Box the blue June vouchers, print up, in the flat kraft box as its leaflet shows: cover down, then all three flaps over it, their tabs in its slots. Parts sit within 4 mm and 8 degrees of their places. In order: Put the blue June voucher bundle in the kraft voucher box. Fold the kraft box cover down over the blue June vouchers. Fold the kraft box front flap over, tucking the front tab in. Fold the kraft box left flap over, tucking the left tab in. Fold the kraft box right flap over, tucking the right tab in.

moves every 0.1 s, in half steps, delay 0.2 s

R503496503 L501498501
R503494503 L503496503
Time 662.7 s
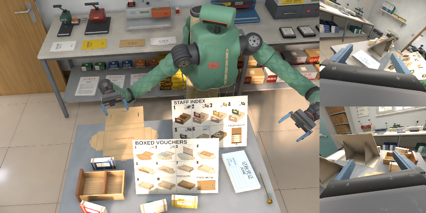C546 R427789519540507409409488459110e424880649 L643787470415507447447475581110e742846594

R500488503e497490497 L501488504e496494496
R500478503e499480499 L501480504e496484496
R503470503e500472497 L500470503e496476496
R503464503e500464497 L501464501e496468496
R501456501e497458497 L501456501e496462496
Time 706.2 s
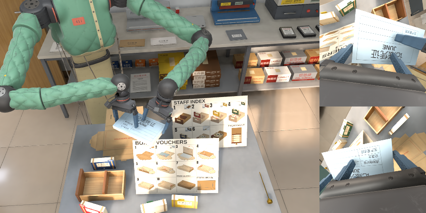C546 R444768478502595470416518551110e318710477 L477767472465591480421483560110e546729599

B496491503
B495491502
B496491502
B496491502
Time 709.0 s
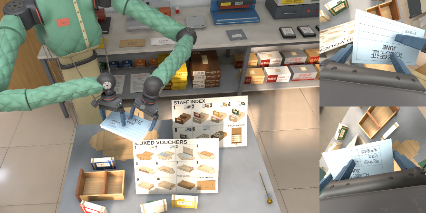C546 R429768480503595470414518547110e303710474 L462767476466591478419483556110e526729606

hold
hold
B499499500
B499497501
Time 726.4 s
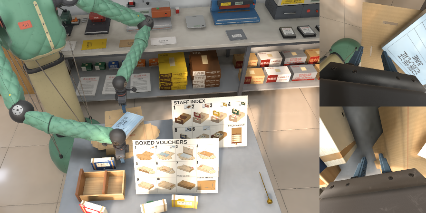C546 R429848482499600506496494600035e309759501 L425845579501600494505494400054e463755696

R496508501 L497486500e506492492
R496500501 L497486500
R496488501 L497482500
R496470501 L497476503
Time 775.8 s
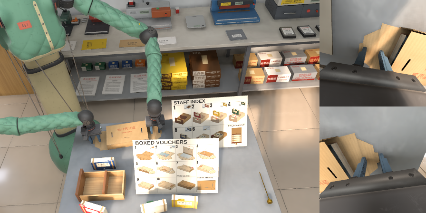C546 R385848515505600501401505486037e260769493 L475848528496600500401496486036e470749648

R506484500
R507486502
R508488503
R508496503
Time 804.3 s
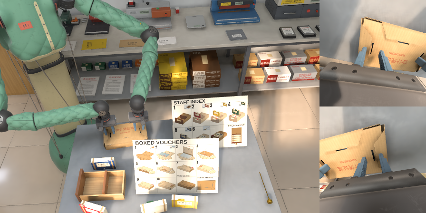C546 R408834519505600501401505487036e282766495 L452834525495600499401494487036e471748647

hold
hold
R501500501 L497500500
R506500503 L496500501
R507502502 L496502501
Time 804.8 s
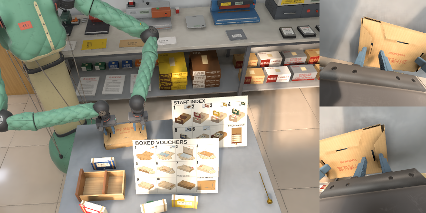C546 R409834519505600501401505487036e282766495 L451834525494600499401494487036e471748647

R506502503 L496500501
hold
R499498501 L496498501
hold
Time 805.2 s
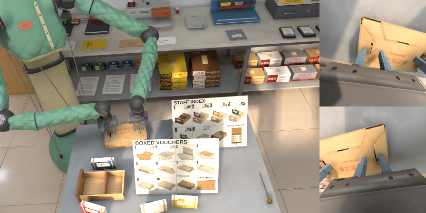C546 R410835519505600501401505487036e283767496 L451835525494600499401494487036e471748647

hold
hold
hold
R499500501
R500502500
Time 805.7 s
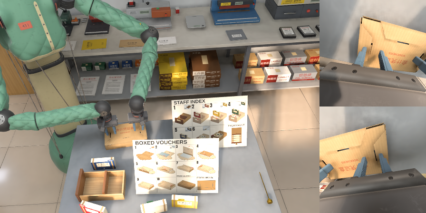C546 R410835519505600501401505487036e284767496 L451835525494600499401494487036e471748647

R500504500
R499504501
R499504501 L497498500
R497506500 L496502499
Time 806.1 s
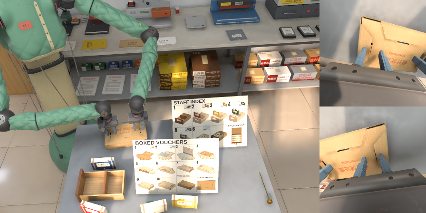C546 R411836519505600501401505486036e284767496 L451835525494600499401494487036e471748647

R497504500 L494504500
L494504500e496502484
R497496500 L494504500
R494488500 L494504500
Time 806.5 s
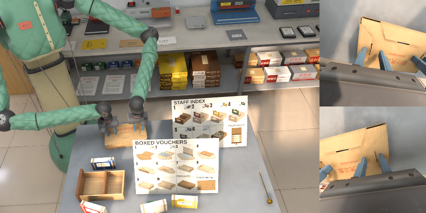C546 R411837519505600501401505486035e284767496 L451836525494600499401494487036e470749647

R479478498
R463474496
R469480497 L497496500
R486490500 L501488501
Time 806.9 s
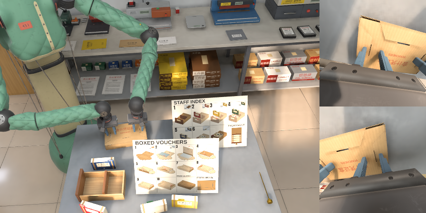C546 R409835519505600501401505487036e282767495 L450837525495600499401495487036e470748646

L517478503
L532472505
R499496501 L527480505
L510490504
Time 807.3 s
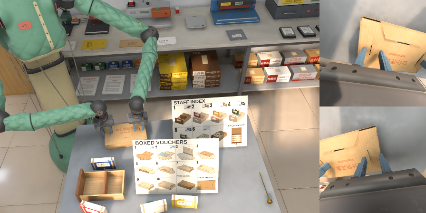C546 R405833519505600501401505487036e279766494 L452835525495600499401494487036e471747647

hold
hold
hold
hold
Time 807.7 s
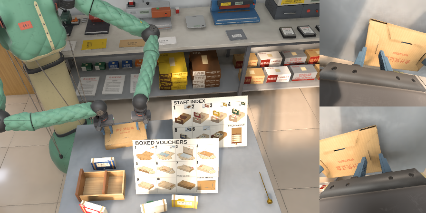C546 R406833519505600501401505487036e279766494 L455833525494600499401494487036e472746648

hold
L508478500494500494540
R501498499 L518458502489500491540
R526498486499502501500 L524438508483500488540
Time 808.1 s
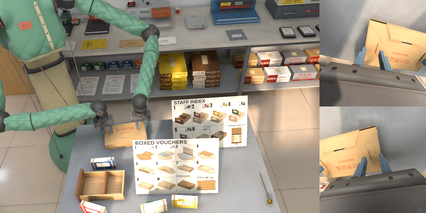C546 R406833519505600501401505487036e279766494 L455833525495600499401495487036e472746648

R551498473499502504500 L524428513480500485540
R573500463499500504500 L518426524478500483540
R581504458500500506500 L509428536478500483533
R561510466 L501432544479500484500
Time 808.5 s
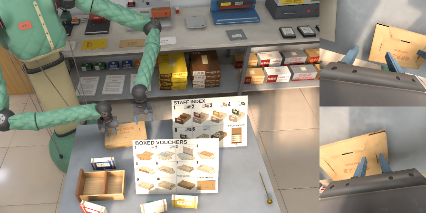C546 R414833514503600500401503487036e285765495 L461819527505599486401503487087e476740656

R536516479499500501500 L496434545479500484500
R512516489 L492444538482500487500
R500508497 L494460525487500493500
L496478513493500496500
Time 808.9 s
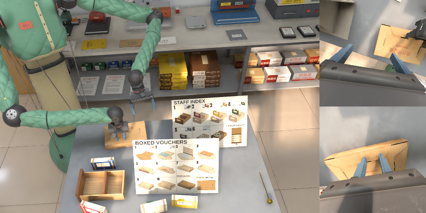C546 R426836508500600500401500487036e299762499 L462806536516594471402513486110e479732673

R497504503
hold
hold
R499494504
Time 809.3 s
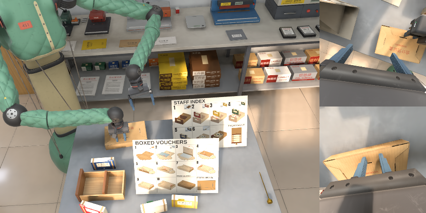C546 R426837508500600500401500487035e300762499 L461802539519592466402515485110e479730679

R499484504
R494474503
R492470500
R492480500
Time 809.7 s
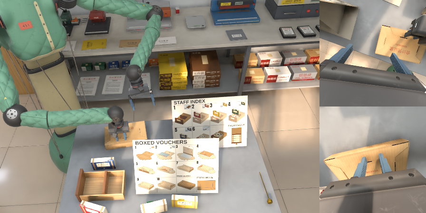C546 R426836508500600500401500487036e300762499 L462802539519592466402515485110e479730679

L496496501
hold
hold
R489476500499500496540
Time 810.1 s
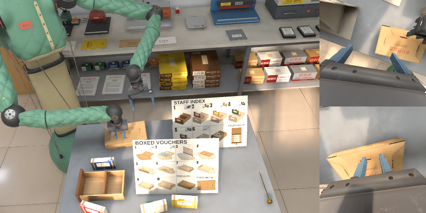C546 R425833508500600500401500487036e299761497 L462802539519592466402515485110e479730679

R475454499496500490540
R455440502495500486540
R439436509492500483540
R430442517492500483529
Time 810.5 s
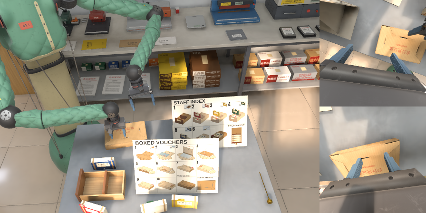C546 R422827508505600498401505487073e295760495 L462802539519592466402515485110e479730679

R423452524493498481500
R420458530493498481500e414498480
R422462531493500481500
R422462531492500483500
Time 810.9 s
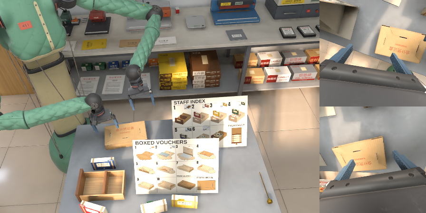C546 R406815512518598492403517486110e276760488 L461802539519592466402515485110e479730679

R419464531492500483500
R420462530493500481500
R423464530493500481500
R437468524495500486500
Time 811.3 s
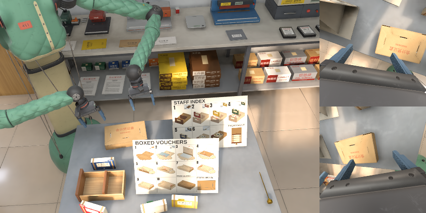C546 R390807519532594486406530484110e255760486 L462802539519592466402515485110e479730679

R454478519496500490500e458494499
R477488508
R491496503
hold
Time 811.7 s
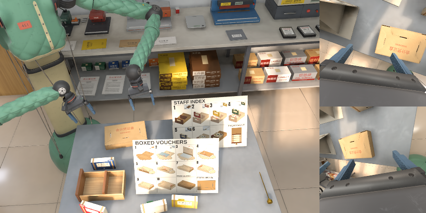C546 R378802523541590482409538483110e240759486 L461802539519592466402515485110e479730679

hold
hold
hold
R494496500
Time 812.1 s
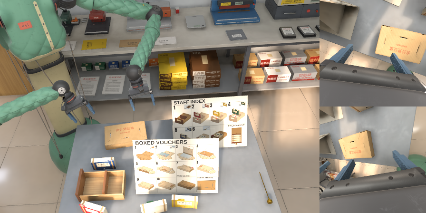C546 R378802523541590482409538483110e239759486 L462802539519592466402515485110e479730679

R494496500
R496498501
hold
hold
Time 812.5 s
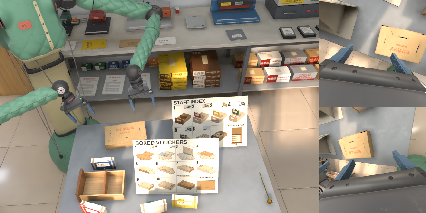C546 R377802523541590482409538483110e238759486 L462802539519592466402515485110e479730679

hold
hold
hold
hold
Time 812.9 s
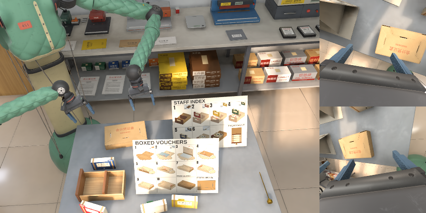C546 R377802523541590482409538483110e238759486 L462802539519592466402515485110e479730679

hold
hold
hold
hold
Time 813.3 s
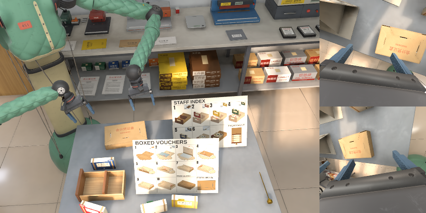C546 R377802523541590482409538483110e238759486 L462802539519592466402515485110e479730679

done
